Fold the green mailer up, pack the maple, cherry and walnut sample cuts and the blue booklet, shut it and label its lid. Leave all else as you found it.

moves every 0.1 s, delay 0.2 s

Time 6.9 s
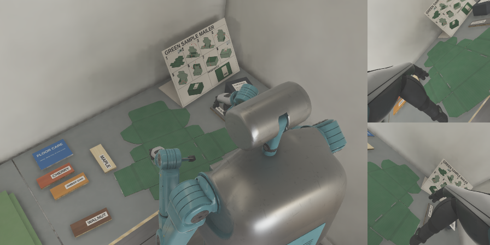C548 R542785512500600500454500589096t515488623i521606624m504606625e608784482 L480797455500600500546500411096t515512623i521394624m504394625e490799383

hold
B498498506
B495493521
B491487538
B488483549
B488483550
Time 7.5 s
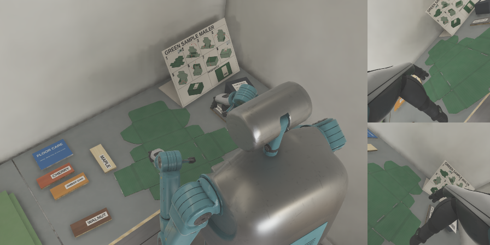C548 R540785511500600500450500587096t515488623i521606624m504606625e607784483 L480797452500600500550500413096t515512623i521394624m504394625e492799381

B490487541
B495493523
hold
hold
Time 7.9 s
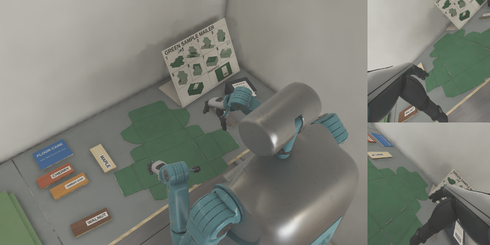C548 R533785506500600500439500579096t515488623i521606624m504606625e603784487 L482797439500600500561500421096t515512623i521394624m504394625e504799370

hold
hold
hold
Lt507496501i500497499m500499500
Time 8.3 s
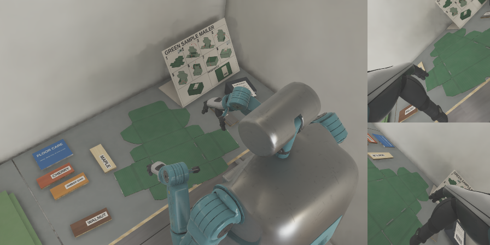C548 R532785506500600500439500579096t515488623i521606624m504606625e602784487 L481797439500600500561500421096t515512623i521394624m504394625e504799369

Lt537473501i501491496m500491499
Lt557443487i503475486m500478495
Lt549419466i505470479m500462483
Lt509414453i504473478m500465480
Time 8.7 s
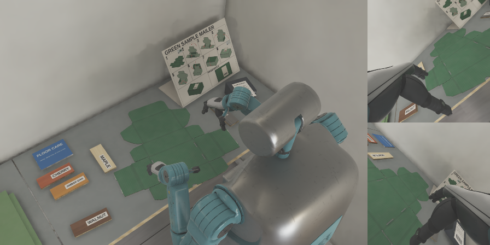C548 R532785506500600500439500579096t515488623i521606624m504606625e602784487 L481797439500600500561500421094t540497625i522389622m504388625e504799369

Lt485440464m500479484
Lt480469482i501495495m500492492
Lt488489494i501497497m500500499
Lt495503507i502506505m500529517
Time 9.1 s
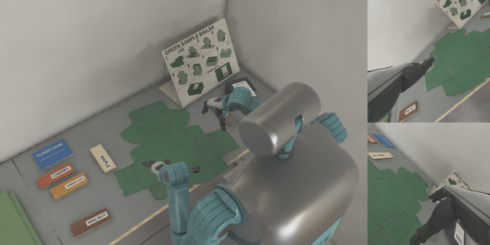C548 R532785506500600500439500579096t515488623i521606624m504606625e602784487 L482797439500600500561500421034t566404578i526361602m504349605e504799369

Lt491511514i502518513m501583513
Lt483518516i502525517m501605471
Lt477516511m501573442
Lt484511504
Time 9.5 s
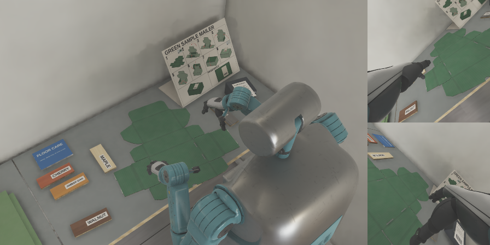C548 R532785506500600500439500579096t515488623i521606624m504606625e602784487 L482797439500600500561500421000t554406587i528373612m505412626e504799369

Lt492506501i500506503
Lt497502499m500500493
Lt499503501i500503501m500499495
Rt507504501i500503499m500501500
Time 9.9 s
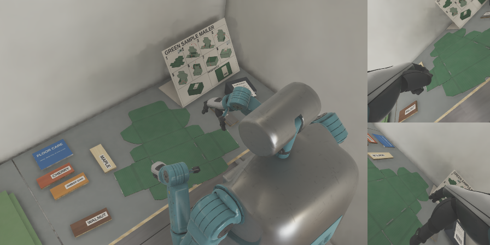C548 R532785506500600500439500579096t515488623i521606624m504606625e602784487 L482797439500600500561500421000t534419594i529388621m505461569e504799369

Rt537527501i501509496m500509499 Lt500502501m500499498
Rt557557487i503525486m500522495
Rt549581466i505530479m500538483
Rt509586453i504527478m500535479
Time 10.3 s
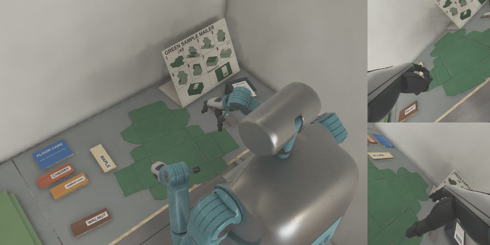C548 R532785506500600500439500579094t540503625i522611622m504613625e602784487 L482797439500600500561500421000t533422595i529390621m505460564e504799369

Rt485560464
Ri501505495m500508492
Rt488511494i501503497m501500500
Rt496498506i502494505m500470520
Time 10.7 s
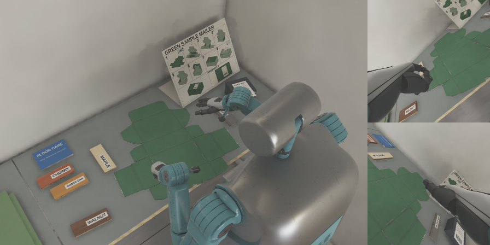C548 R532785506500600500439500579034t566596578i526639602m504651604e602784487 L482797439500600500561500421000t533422595i529390621m505460564e504799369

Rt491489513i503484512m501415516
Rt483482516i502475517m501395473
Rt477484511m501426443
Rt482490504
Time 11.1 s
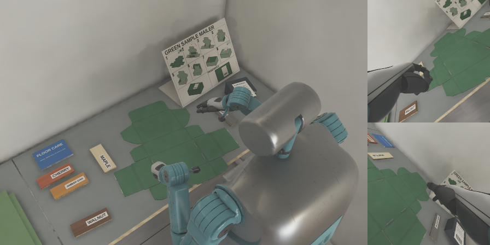C548 R532785506500600500439500579000t554594587i528628611m505588626e602784487 L482797439500600500561500421000t533422595i529390621m505460564e504799369

Rt491494502i500493503m500497480
Rm500500493
Rt500497501m500501495
R498507511501498501500 L494502510501501501500e487497501
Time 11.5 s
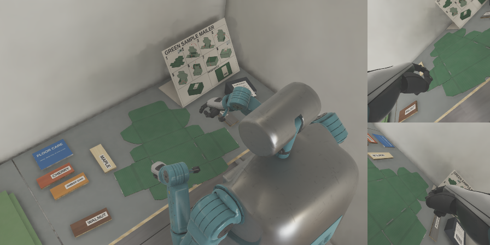C548 R532785506500600500439500579000t533580594i529610621m505539568e602784487 L482797439500600500561500421000t533422595i529390621m505460564e504799369

R496518528503494503500m500501498 L484505526502503501500e477494506
R494527541505492505500 L476507536503505502500e478493513
R494529545505491506500 L475508540504505502500
R495528545505491506500 L475508539504505502500
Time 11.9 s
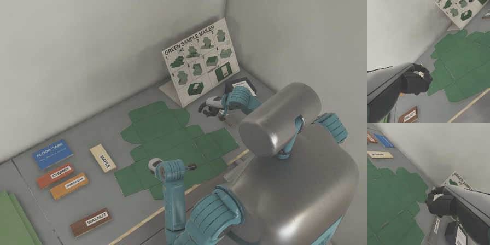C548 R531789513498600503434496575000t533579595i529610621m505540564e606784488 L477798446499600502559502419000t533422595i529390621m505460564e499798370

R494528544506491506500 L475507539504506502500
R494528545506491506500 L475507540505506502500
R494529544506491506500 L475508540505505502500
R496521534504494505500 L475508540504505503500e481488517
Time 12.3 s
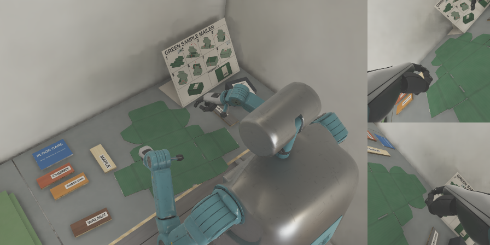C548 R528801532489599509426486566000t533578595i529610622m505540564e615784489 L467801463496600506552507415000t533422595i529390621m505460564e493795378

R498510516 L475508540504505503500e476485516
R499501504 L474507539505505503500
R500500500501500500500 L475507539505505502500
L476508540505506502500
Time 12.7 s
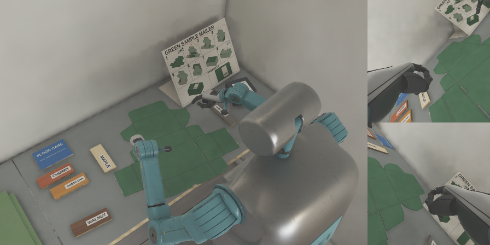C548 R527808543484598512422480560000t533578595i529610622m505540564e616782491 L456805480494599512546513412000t533422595i529390621m505460564e485790387

L476508540504506502500e483478523
L481506529503504502500e484481516
L490502513
hold
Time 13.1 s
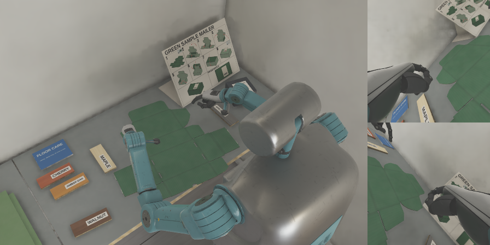C548 R527808543484598513422479559000t533578595i529610622m505540564e616783491 L446808496493598517539519410000t533422595i529390621m505460564e480782397

hold
hold
hold
R500501500 L500501500
R499506500e499506500 L500507500e501507500
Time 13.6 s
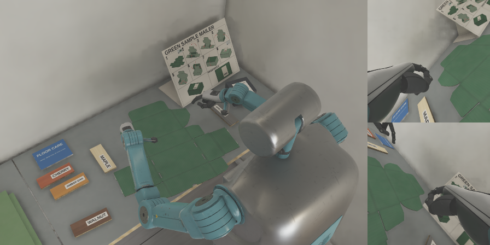C548 R527808543484598513422479559000t533578595i529610622m505540564e616783491 L445808498492598519538520410000t533422595i529390621m505460564e478780399

R499516500e499516500 L500516500e501517501
R500524500e499524500 L500524501e501525501
R500527500e500526499 L500527501e501527501
R500525500e499525499 L500526500e501526501
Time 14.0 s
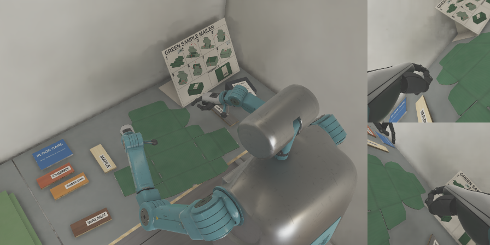C548 R527813543484598513422479559000t533578595i529610622m505540564e616785491 L445813498492598519538520410000t533422595i529390621m505460564e478783399

R500522500e499524500 L500521500e500525501
R500517500e500523502 L499516500e499524501
R500510500e500519504 L499509500e498521501
R500502500e499509502 L500502500
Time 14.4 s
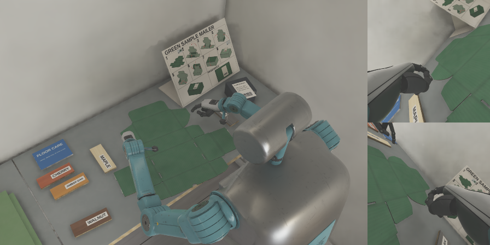C548 R527823543484598513422479559000t533578595i529610622m505540564e616796490 L445823498492598519538520410000t533422595i529390621m505460564e478794400

hold
hold
hold
hold
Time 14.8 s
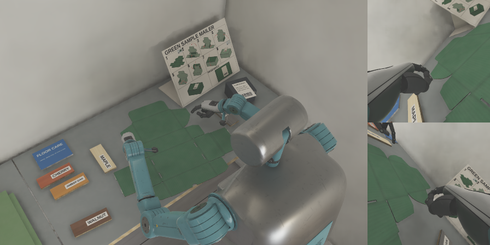C548 R527824543484598513422479559000t533578595i529610622m505540564e616801491 L444824498492598519538521410000t533422595i529390621m505460564e478799400

R500515500 L500515500
R500528499 L500529500501500500500e501504495
R500532499499499500500 L500533500e498503493
R500527500 L500528500e498502495
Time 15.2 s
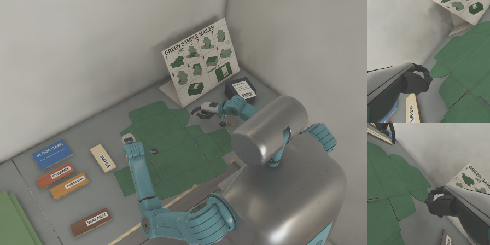C548 R527828543484598513422479559000t533578595i529610622m505540564e616801491 L445828498492598519538520410000t533422595i529390621m505460564e478800400

R500521499 L502521500e502502498
R499516497 L503516500e504503499
R496508494 L506508500e505503499
R494503491 L510503499e506505498
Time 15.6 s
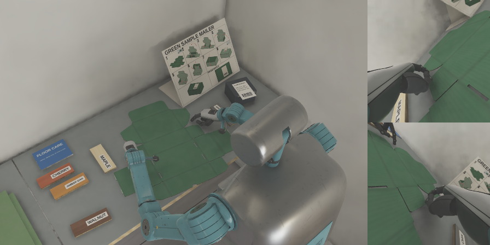C548 R527839543484598512422480559000t533578595i529610622m505540564e616804488 L445839498492598520538521410000t533422595i529390621m505460564e478801398

R493501489 L513501499
R494501490 L513501500
R496501493500500500500 L508500500
hold
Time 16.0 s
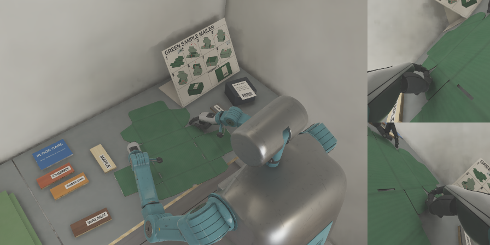C548 R524840539483598512422479559000t533578595i529610621m505540564e615805486 L449840498492598520538522410000t533422595i529389621m505460564e481803397

Li500501501
hold
Li500502501
hold
Li500502500
R499501501 L500501500i500501500
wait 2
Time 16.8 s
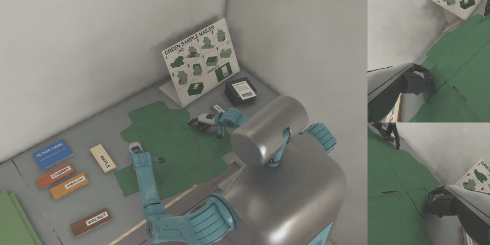C548 R524840538483598512422479559000t533578595i529610621m505540564e614806485 L450840498492598520538521410000t533422595i529390621m505460564e481803397

Ri500499500
hold
R502502497 L502501496i500502500
R504503492 L506503488
R506503488i500498501 L510503481
R507502486 L511502478i500503501
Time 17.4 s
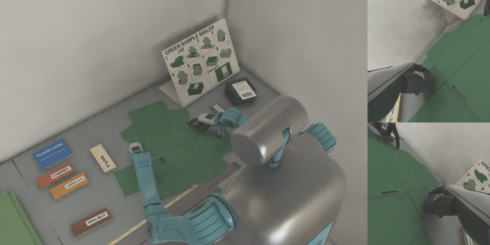C548 R524840538483598512422479559000t533578595i529611621m505540564e615806484 L451840497492598520538521410000t533422595i529390621m505460564e482804396

R507501486i500496502 L511502478
R507501487 L511501479
R506501487i500495502 L511501479i500504502
R506501486i500495502 L511501479
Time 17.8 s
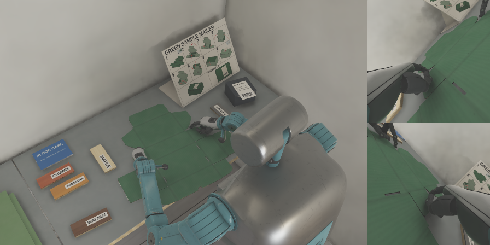C548 R526841533483598512422479559000t533578595i529612620m505540564e618807481 L455841489492598520538522410000t533422595i529389620m505460564e484807387

R506501486 L511502479
R507502486i500495502 L511502479
R507502486 L511502479
R506501486 L511501479
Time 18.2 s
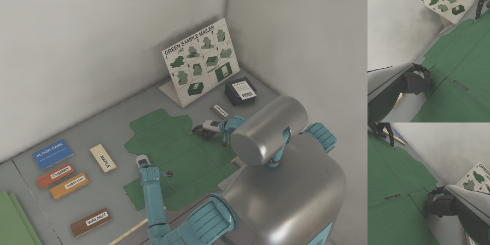C548 R529840526483598512422479559000t533578595i529611621m505540564e622809477 L460841479492598520538522410000t533422595i529389621m505460564e486810376

R505501488 L510501481i499504502
R504502490 L508501485
R504502492 L506502488
R503502493i501496501 L506502489
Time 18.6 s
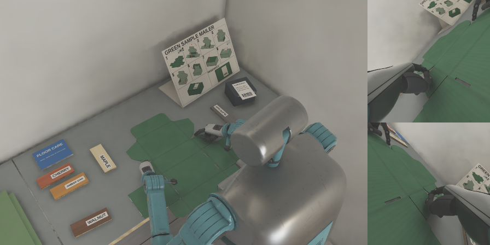C548 R531840521483598513422479559000t533578595i529610622m505540564e625810474 L464840471492598520538522410000t533422595i529390621m505460564e488811368

R503502494 L504502492
L502501496
R502496500i500496501 L497495498499501500500
R503485505500499499500 L491485498i500503501
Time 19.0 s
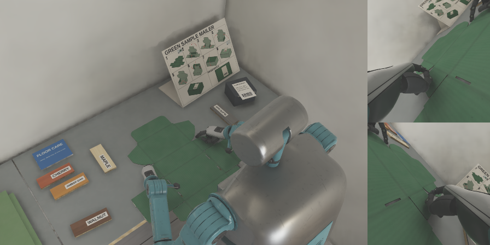C548 R532840519483598512422479559000t533578595i529610621m505540564e626810472 L466840468492598520538522410000t533422595i528389621m505460564e489812365

R506480499501496500500 L484481497500504500500i500502500
R509486484501490502500i500502499 L479486495500510500500i501498499
R513495470501486503500i500504499 L475493492501515500500
R514499463501483503500 L472497491502517500500i500498499
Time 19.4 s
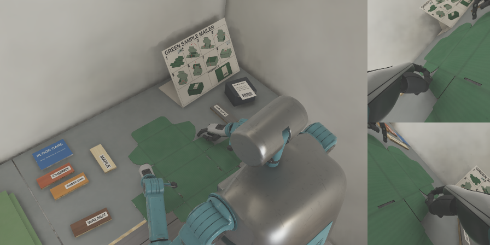C548 R534836519483598512421479557000t533578595i529606622m505540564e628809475 L463836467492598520536522409000t533422595i528393623m505460564e485810365

R514501459501482503500 L472499490502518500500
R514502458501481503500 L472500490502518500500
R514502458501481503500 L472500489502518499500
R514502458501481504500 L471500489502518499500
